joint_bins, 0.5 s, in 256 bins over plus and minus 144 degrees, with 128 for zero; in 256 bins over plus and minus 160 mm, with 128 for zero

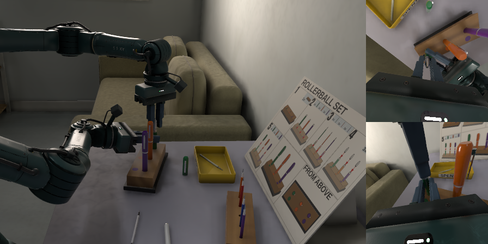R joints 55 -7 -94 73 -25 -72 -85, 550 158 79, 96 18 -19, 19 -98 2, 13. L joints 84 28 -84 75 -96 92 162, 552 159 122, -1 0 -100, -90 -44 0, 17. Torso joints 324. Base. Camera 353 -808 548, 26 88 -39, 96 -26 5

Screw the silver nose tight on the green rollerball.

128 128 128 128 128 128 128 1 128 128 128 128 128 128 126 0 128 128 128 128
